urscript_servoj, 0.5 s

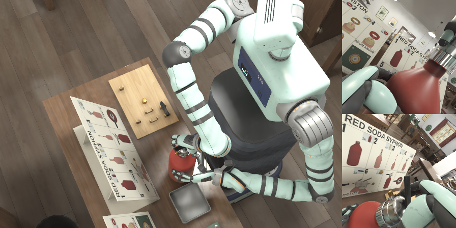R joints 116 5 -95 86 -128 124 -66, 379 81 261, 0 -1 -100, 53 -85 1, 62, tips 12 2 104, 18 77 105, 4 77 105. L joints -6 35 -32 116 33 -1 77, 376 93 147, 26 -96 -9, -97 -26 0, 81, tips 13 14 101, 18 -91 104, 4 -90 105. Torso joints 293. Base. Camera 661 491 1677, -19 -35 -91, -90 44 2
servoj([2.0269, 0.0926, -1.6659, 1.4967, -2.2263, 2.1575, -1.1471]) # right
rq_move(59) # right
set_thumb([0.012, 0.002, 0.104]) # right
set_index([0.018, 0.077, 0.105]) # right
set_middle([0.004, 0.077, 0.105]) # right
servoj([-0.1109, 0.6089, -0.5513, 2.0175, 0.5730, -0.0162, 1.3497]) # left
rq_move(0) # left
set_thumb([0.013, 0.014, 0.101]) # left
set_index([0.018, -0.091, 0.104]) # left
set_middle([0.004, -0.090, 0.105]) # left
set_torso([0.293])
set_base([0.000, 0.000, 0.0000])

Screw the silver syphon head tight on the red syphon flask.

servoj([2.0082, 0.0886, -1.6614, 1.4976, -2.2566, 2.1703, -1.1453]) # right
set_index([0.018, 0.076, 0.105]) # right
servoj([-0.1094, 0.6073, -0.5553, 2.0103, 0.5707, -0.0100, 1.3473]) # left
rq_move(12) # left
set_thumb([0.012, 0.010, 0.102]) # left
set_index([0.017, -0.083, 0.106]) # left
set_middle([0.004, -0.086, 0.106]) # left
set_torso([0.295])
set_base([0.000, 0.000, 0.0001])
